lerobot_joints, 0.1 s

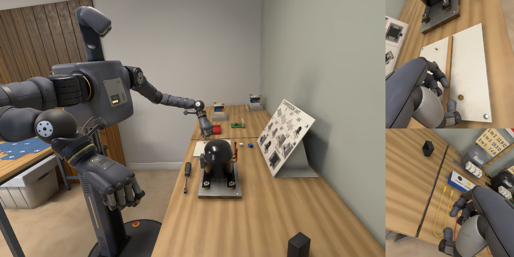R joints 84 102 -92 116 76 -47 20, 430 -480 233, 0 0 -100, 100 0 0, 10, tips 17 29 106, 17 65 108, 6 43 75, -10 40 66, -22 39 60. L joints -11 60 -2 95 91 -59 -62, 409 404 38, 0 0 -100, -56 83 0, 12, tips 17 -28 107, 17 -65 107, 6 -44 74, -10 -40 66, -22 -39 59. Torso joints 766. Base. Camera 712 -806 538, -28 90 -32, 96 27 -8
{"right_j1.pos": 84.5, "right_j2.pos": 101.5, "right_j3.pos": -92.4, "right_j4.pos": 116.0, "right_j5.pos": 75.6, "right_j6.pos": -47.2, "right_j7.pos": 20.2, "right_grip.pos": 10, "right_thumb_x.pos": 17.1, "right_thumb_y.pos": 28.9, "right_thumb_z.pos": 106.3, "right_index_x.pos": 17.5, "right_index_y.pos": 64.8, "right_index_z.pos": 107.8, "right_middle_x.pos": 6.3, "right_middle_y.pos": 43.1, "right_middle_z.pos": 74.7, "right_ring_x.pos": -10.1, "right_ring_y.pos": 40.2, "right_ring_z.pos": 66.4, "right_little_x.pos": -21.5, "right_little_y.pos": 38.9, "right_little_z.pos": 60.2, "left_j1.pos": -10.7, "left_j2.pos": 59.5, "left_j3.pos": -2.0, "left_j4.pos": 94.7, "left_j5.pos": 91.2, "left_j6.pos": -59.0, "left_j7.pos": -62.4, "left_grip.pos": 12, "left_thumb_x.pos": 17.2, "left_thumb_y.pos": -28.0, "left_thumb_z.pos": 106.6, "left_index_x.pos": 17.5, "left_index_y.pos": -65.4, "left_index_z.pos": 107.2, "left_middle_x.pos": 6.4, "left_middle_y.pos": -44.0, "left_middle_z.pos": 74.1, "left_ring_x.pos": -9.6, "left_ring_y.pos": -40.5, "left_ring_z.pos": 65.7, "left_little_x.pos": -21.5, "left_little_y.pos": -38.8, "left_little_z.pos": 59.4, "t1.pos": 766.2, "forward.pos": 0.0, "left.pos": 0.0, "turn_left.pos": 0.0}

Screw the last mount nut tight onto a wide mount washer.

{"right_j1.pos": 84.5, "right_j2.pos": 101.5, "right_j3.pos": -92.4, "right_j4.pos": 116.0, "right_j5.pos": 75.6, "right_j6.pos": -47.2, "right_j7.pos": 20.2, "right_grip.pos": 11, "right_thumb_x.pos": 16.8, "right_thumb_y.pos": 28.7, "right_thumb_z.pos": 106.5, "right_index_x.pos": 17.1, "right_index_y.pos": 65.0, "right_index_z.pos": 107.9, "right_middle_x.pos": 6.3, "right_middle_y.pos": 43.1, "right_middle_z.pos": 74.8, "right_ring_x.pos": -10.1, "right_ring_y.pos": 40.2, "right_ring_z.pos": 66.6, "right_little_x.pos": -21.1, "right_little_y.pos": 39.0, "right_little_z.pos": 60.6, "left_j1.pos": -10.9, "left_j2.pos": 59.5, "left_j3.pos": -1.9, "left_j4.pos": 94.8, "left_j5.pos": 91.2, "left_j6.pos": -58.9, "left_j7.pos": -62.4, "left_grip.pos": 8, "left_thumb_x.pos": 17.2, "left_thumb_y.pos": -32.0, "left_thumb_z.pos": 104.6, "left_index_x.pos": 18.5, "left_index_y.pos": -60.4, "left_index_z.pos": 105.2, "left_middle_x.pos": 6.3, "left_middle_y.pos": -43.2, "left_middle_z.pos": 73.6, "left_ring_x.pos": -10.6, "left_ring_y.pos": -40.5, "left_ring_z.pos": 65.8, "left_little_x.pos": -20.7, "left_little_y.pos": -38.7, "left_little_z.pos": 59.5, "t1.pos": 766.1, "forward.pos": 0.1, "left.pos": 0.0, "turn_left.pos": 0.0}
